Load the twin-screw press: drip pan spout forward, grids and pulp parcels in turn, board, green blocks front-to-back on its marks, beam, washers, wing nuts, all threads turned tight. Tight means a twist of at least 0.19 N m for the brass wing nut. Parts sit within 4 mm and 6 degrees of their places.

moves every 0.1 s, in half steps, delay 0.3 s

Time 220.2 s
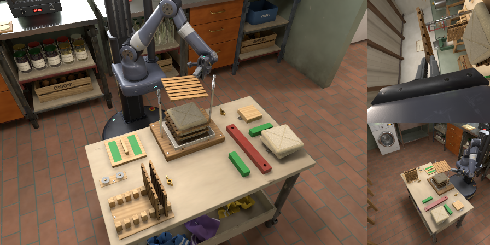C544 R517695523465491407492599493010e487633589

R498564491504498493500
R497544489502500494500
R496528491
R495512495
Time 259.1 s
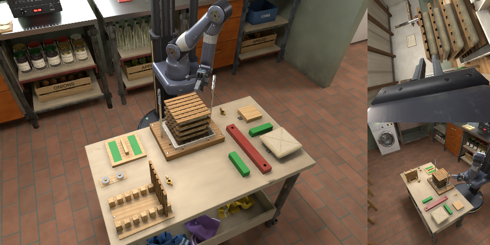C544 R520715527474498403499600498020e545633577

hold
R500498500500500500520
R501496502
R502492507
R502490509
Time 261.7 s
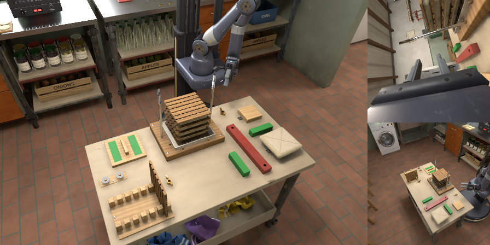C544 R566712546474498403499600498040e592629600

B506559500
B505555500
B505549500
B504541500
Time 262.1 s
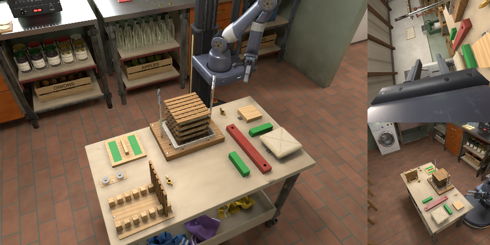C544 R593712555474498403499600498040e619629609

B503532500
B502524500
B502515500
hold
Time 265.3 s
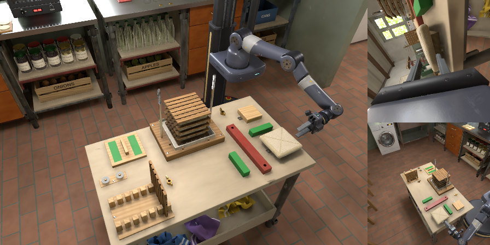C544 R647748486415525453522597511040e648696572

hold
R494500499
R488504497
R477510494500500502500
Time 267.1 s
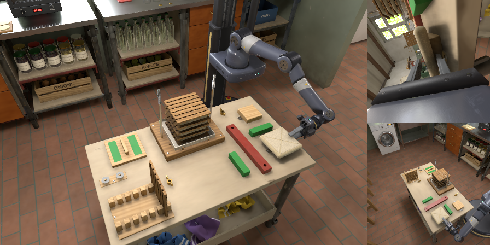C544 R637752482415523453521597511040e643696569

hold
R498498501
hold
R498498501500500500460
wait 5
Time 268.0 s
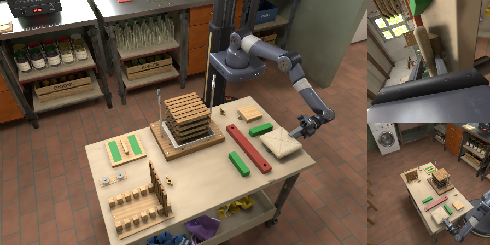C544 R637752482415523453521597511029e643695569

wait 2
R500494502
R501488502
R501478502
R501470502
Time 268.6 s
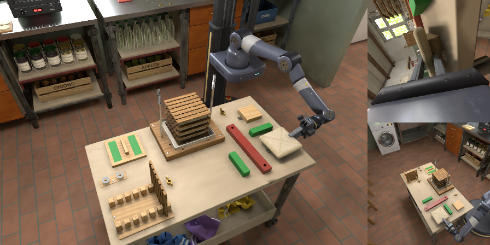C544 R637752482415524453521597511027e643695569

R504456501500498502500
R507448504500496502500
R515438506499490504500
R525430508499484506500
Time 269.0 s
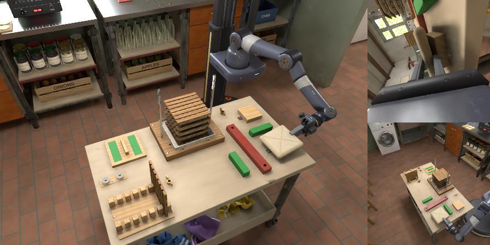C544 R638745482415524453521597511025e643690569

R536422513496478507500
R543418519496474507500
R545416524496470507500
R545414526495468505500
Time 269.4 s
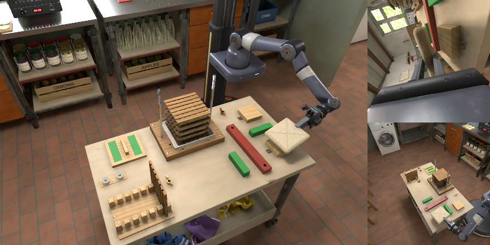C544 R643732484421522443518598513025e644675574

R544414530495468505500
R544414532495468505500
R541414535493466502500
R538416537493466502500
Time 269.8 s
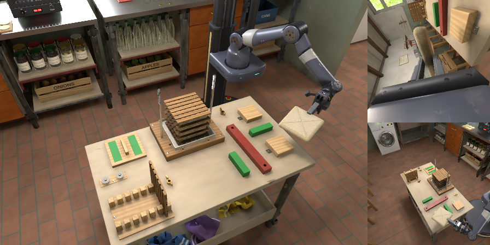C544 R654714490437518425511598515025e643655585

R538416539493466502500
R537416542494464500500
R534416544494464500500
R533416548492464500500
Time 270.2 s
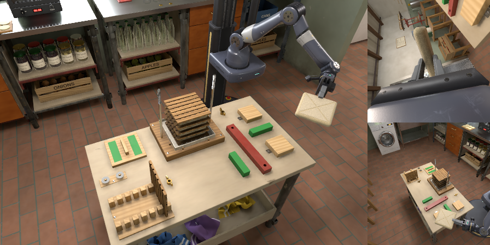C544 R663696498459515410506599514025e637637597

R533418550492466500500
R532418552492464500500
R528420551492466500500
R526424550490468499500
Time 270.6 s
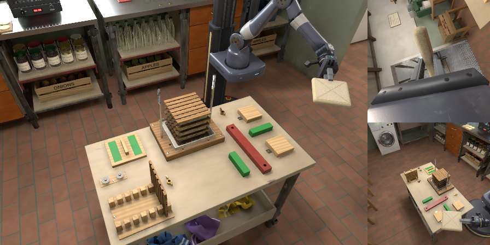C544 R673676510490512401503599511025e626623611

R522434545490472499500
R515446537492478498500
R508462525494486499500
R505476514496492499500
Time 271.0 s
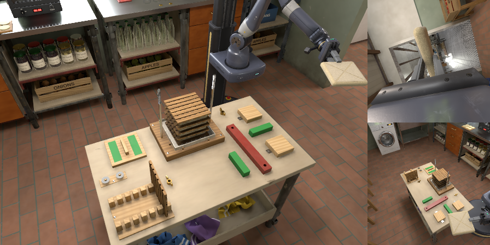C544 R678663519512507401501600507025e614615623

R500488506496496499500
R498492501
R498496500496500499500
hold
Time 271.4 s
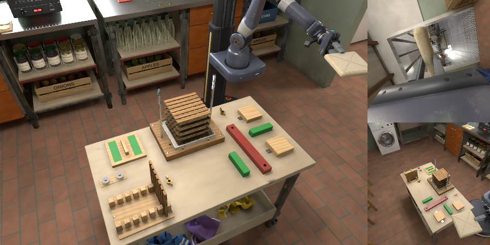C544 R680658523520506402501600506025e610613626

R498496501
hold
R498494501497498497500
B500498500
R496496501496500499500 B499494500
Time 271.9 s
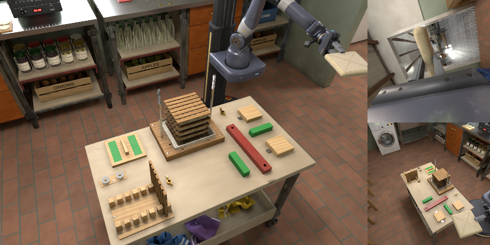C544 R680658523520506402501600506025e610613626

B497489500
B495482500
B494476500
B492470500
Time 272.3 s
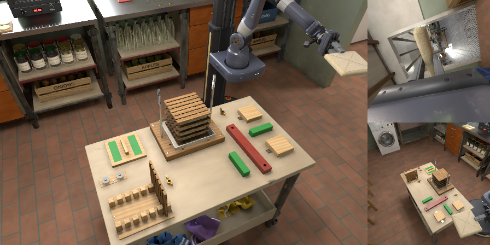C544 R678658523521505402501600505025e607613626

B491465500
R498494501 B490459501
B489454501
B487450500
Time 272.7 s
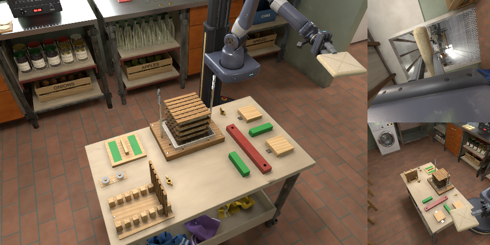C544 R667658520521505402501600505025e594613624

B486447500
B485442500
B485439500
B484436500
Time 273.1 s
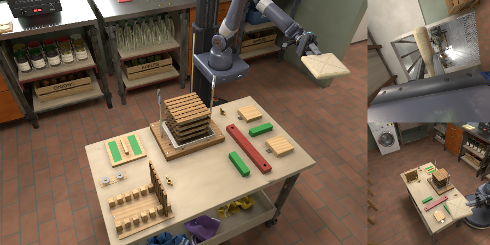C544 R646658517521505402501600505025e573613619

B483434501
B483433501
B482431501
B482430500
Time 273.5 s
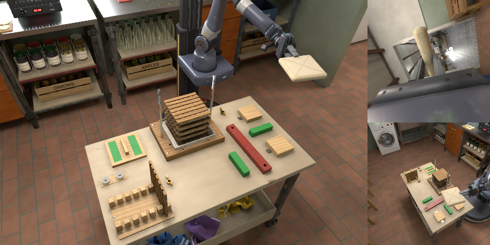C544 R618658511521505402501600505025e544613614

B482429500
B483430500
B483431501
B483433501
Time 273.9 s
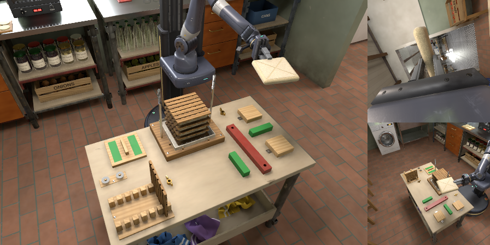C544 R587658506521505402501600505025e513613608

B483435500
B484437500
B485440500
B486444500
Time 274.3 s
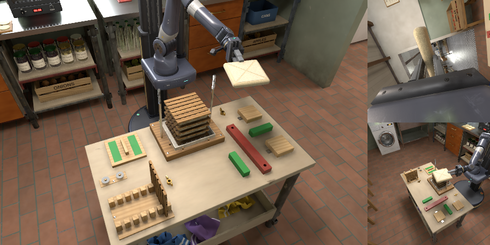C544 R554658499521505402501600505025e483613602

B487448501
B488452501
B489457500
B490462500
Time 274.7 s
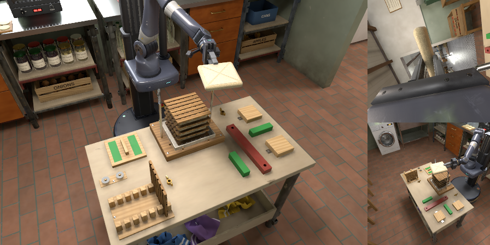C544 R531658495521505402501600505025e458613597

B492467500
B493473500
B494479500
B496485500
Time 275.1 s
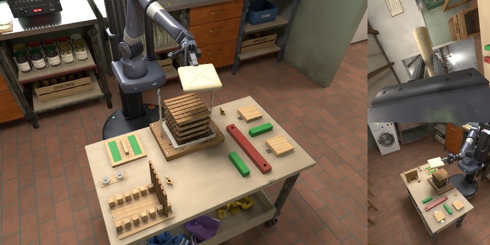C544 R511658491521505402501600505025e440613594

B498491500
hold
hold
R499498502
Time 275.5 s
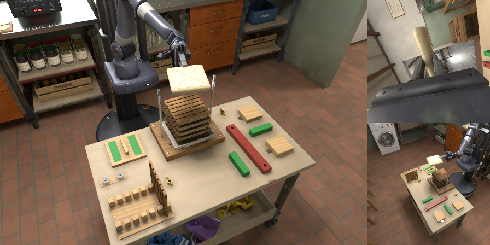C544 R504658490521505402501600505025e433613592

R498506506498498499500
R501516513498496499500
R500532523498494501500
R500552533497490503500
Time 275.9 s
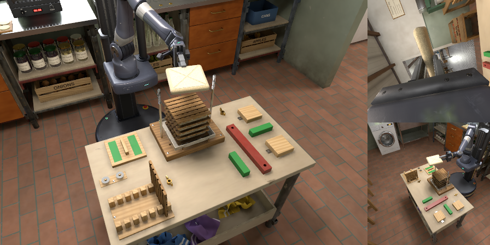C544 R504658490521505402501600505025e433613592

R495568542501488504500
R494576548503486503500
R491580551503484503500
R489582551505484503500
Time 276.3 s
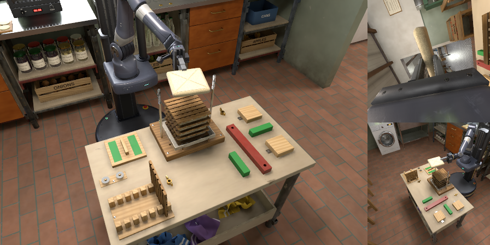C544 R504668495528506404499600506025e434613592

R487574540506486502500
R490568530504488501500
R496556515502492501500
R499542502
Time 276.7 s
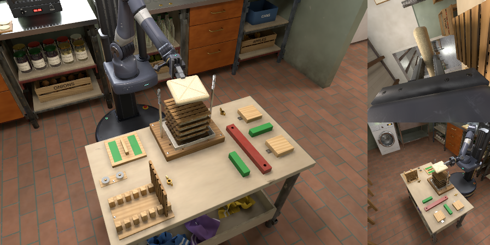C544 R502687506539512409495599511025e436614591

R499526496501500498500
R499512496
R499502498
hold
